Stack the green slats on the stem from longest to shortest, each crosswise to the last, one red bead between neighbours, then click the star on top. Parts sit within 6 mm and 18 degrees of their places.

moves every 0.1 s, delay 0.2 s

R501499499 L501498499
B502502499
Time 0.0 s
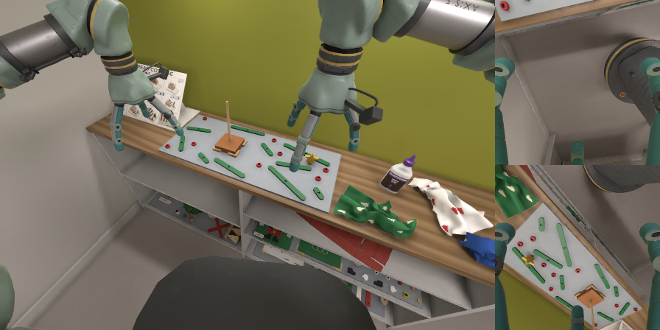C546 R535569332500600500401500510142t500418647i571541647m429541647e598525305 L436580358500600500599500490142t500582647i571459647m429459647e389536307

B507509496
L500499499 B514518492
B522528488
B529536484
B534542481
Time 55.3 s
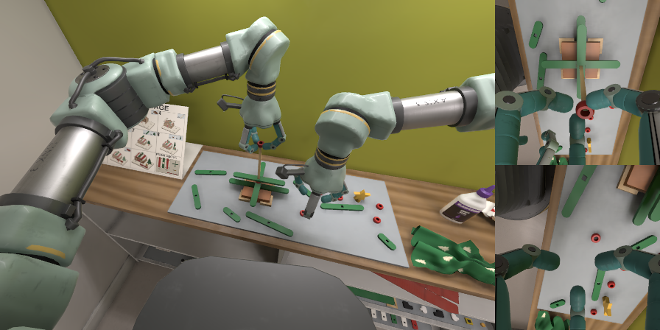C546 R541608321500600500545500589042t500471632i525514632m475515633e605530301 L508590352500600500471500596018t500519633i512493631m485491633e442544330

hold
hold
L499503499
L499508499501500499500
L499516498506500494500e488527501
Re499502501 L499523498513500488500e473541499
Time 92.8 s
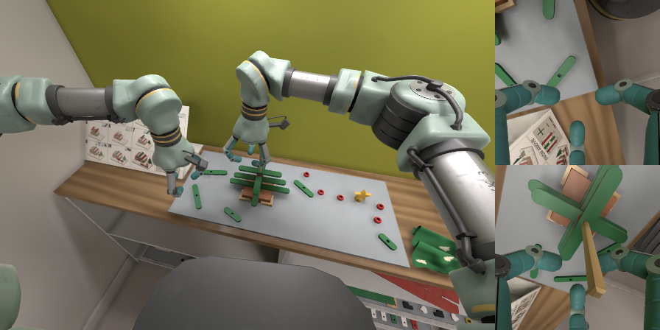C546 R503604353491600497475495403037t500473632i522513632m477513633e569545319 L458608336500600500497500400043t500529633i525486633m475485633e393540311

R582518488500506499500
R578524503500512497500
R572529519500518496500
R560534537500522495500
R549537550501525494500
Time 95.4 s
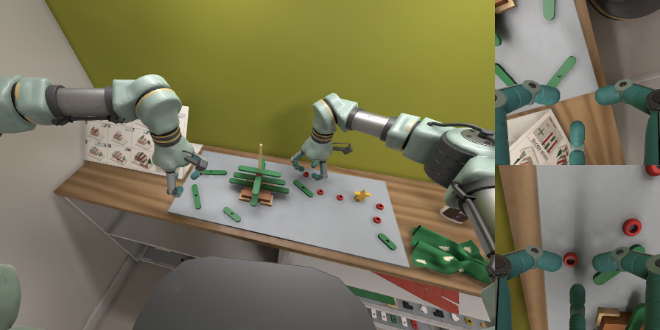C546 R555632368500600500437500423037t500473632i523513632m477513633e595561311 L457608336500600500497500400043t500529633i525486633m475485633e392540311

R501518499
R501514499
R500509499
R500505499
hold
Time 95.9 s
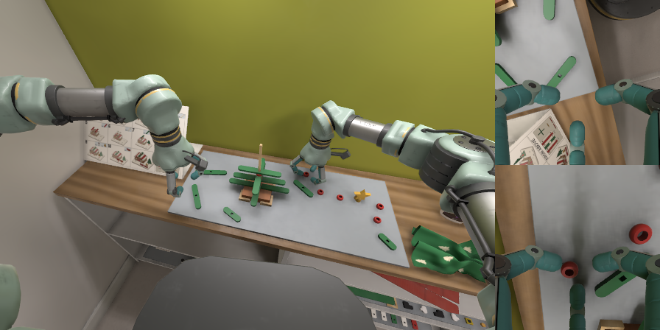C546 R555638368500600500437500423037t500473632i523513632m477513633e594565311 L457608336500600500497500400043t500529633i525486633m475485633e392540311

R500500499
hold
hold
R500500499t500509500i493496501m507496500 L502497505t500499500i499500500m501501500
Rt500502500i499499500m502499499 L504497512
Rt500502499i498498499m503498498 L509502525
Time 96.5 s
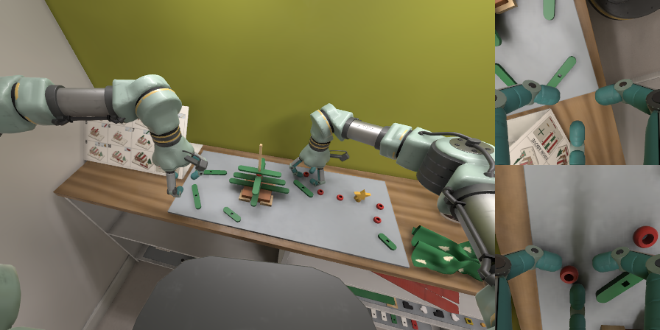C546 R555640368500600500437500423037t500473632i523513632m477513633e594566311 L457608336500600500497500400043t500529633i525486633m475485633e392540311

Rt500503500i495497500m504497500 L514510537
Rt500503500i496498500m503498500 L519523547
Rt500503501i496498501m503498501 L522535553
Rt500504500i496498500m504498500 L521542558
Rt500499500i499499500m500501500 L517544561
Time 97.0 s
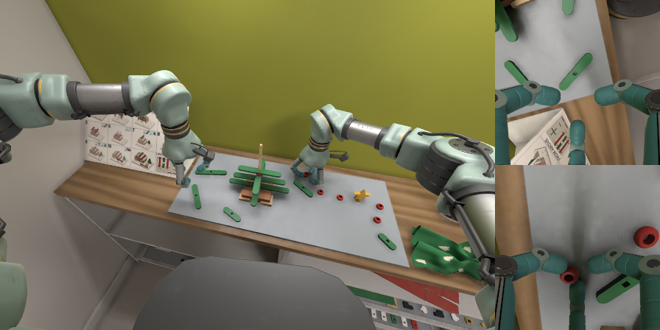C546 R555640369500600500437500423024t500480632i517510633m483510632e593566311 L461610347500600499497499400041t500528633i525486633m476486633e398541316

R500494498t500501498i498499498m502499498 L511541559
R500489498m502498498 L506537553
R500478498500501500500t500503499i498499499m503497499 L503531537
R500469498500502500500t500502500 L501524521
R500456498 L500515508
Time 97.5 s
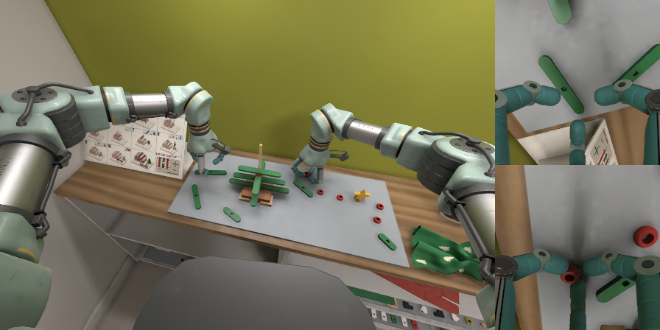C546 R554639368500600500437500423020t500480632i514508631m484510632e594566310 L467626369500600499497499400041t500528633i524486633m476486633e415551324

R500445499500503500500t500502499
R497436498m502497498
R492431496500503500500
R480432491
R466437486500503500500
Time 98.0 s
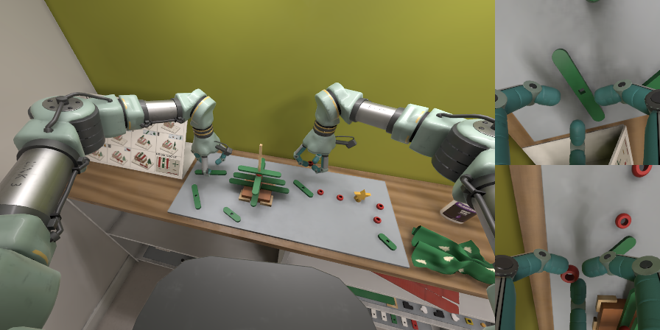C546 R554623368500600500434500424019t500480633i512507631m485510633e595556311 L467633375500600500497500400041t500528633i524486633m476486633e419556326

R453445481
R445452478499503500500
R441456477
R440457476
R440458476
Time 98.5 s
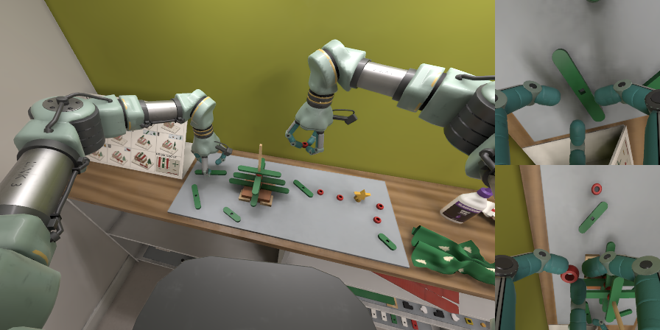C546 R542600364500600500432500427019t500480633i512507631m485510633e591541312 L467633375500600500497500400041t500528633i524486633m476486633e419556326

R440459476
R443464477
R449473479
R464487485
R480500491
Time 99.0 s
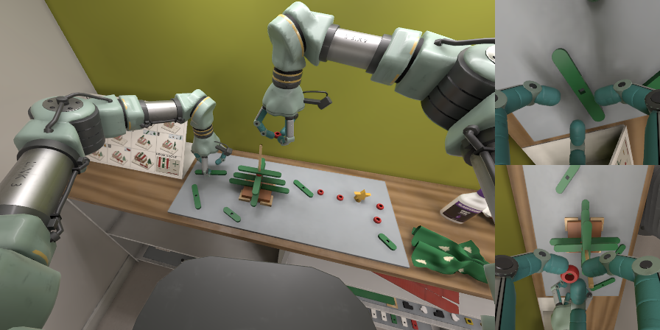C546 R519584355500600500431500427019t500480633i512507631m485510633e576531315 L467633375500600500497500400041t500528633i524486633m476486633e419556326

R493506496
hold
hold
hold
hold
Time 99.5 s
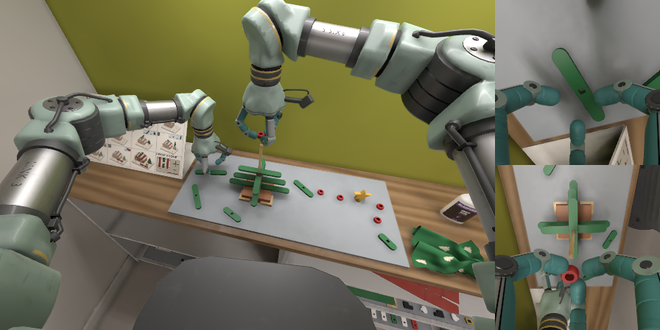C546 R509583351500600500431500427019t500480633i512507631m485510633e570530315 L467633375500600500497500400041t500528633i524486633m476486633e419556326

R502503498
R503508498
R503512498
R503514498
R502513498
R501510498
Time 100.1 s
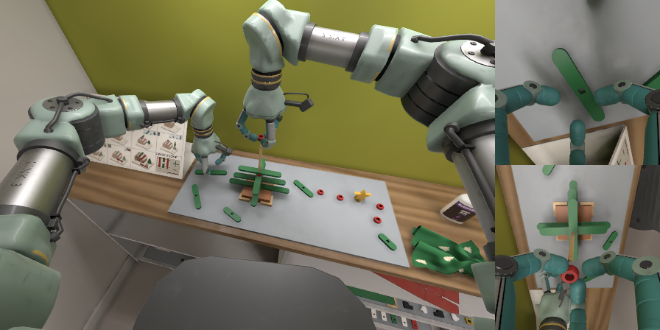C546 R510585351500600500431500427019t500480633i512507631m485510633e571532316 L467633375500600500497500400041t500528633i524486633m476486633e419556326

R501509498
R501507499
R501505499
hold
hold
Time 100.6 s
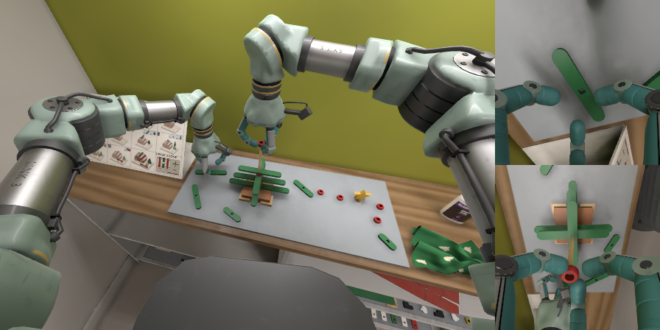C546 R510590351500600500431500427019t500480633i512507631m485510633e571535316 L467633375500600500497500400041t500528633i524486633m476486633e419556326

hold
hold
R501503498 L501506498
R501508498502500500500 L501514498
R501516498509500502500e513521501 L501519498
R501524498518500505500e525528499 L501519499
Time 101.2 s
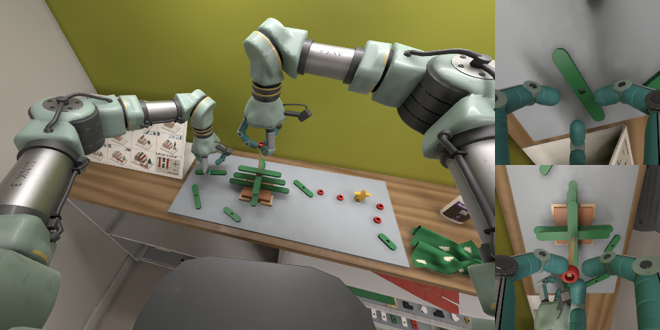C546 R510590351500600500431500427019t500480633i512507631m485510633e572535317 L467633375500600500497500400041t500528633i524486633m476486633e419556326

R501531498525500507500e533537497 L501515499
R501535497529500509500 L501510499
R501539497530500509500 L500505499
R500541497529500509500
R500539497521499507500
